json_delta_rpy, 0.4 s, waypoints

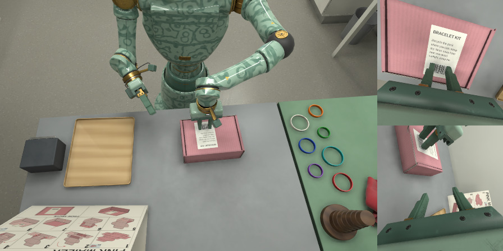R 553 -107 152, 73 53 -43, 47 7 88, 60. L 578 93 96, 12 3 -99, 15 -99 -1, 28. Base. Camera 987 31 911, -45 0 -89, -3 100 2

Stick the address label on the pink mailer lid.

{"right": {"position": {"x": 0.1, "y": 0.2, "z": 0.1}, "rotation": {"roll": 0.1, "pitch": -0.9, "yaw": 0.0}}, "left": {"position": {"x": -16.3, "y": 48.0, "z": 49.9}, "rotation": {"roll": 0.0, "pitch": -0.1, "yaw": -0.1}, "grip": 0.36}}
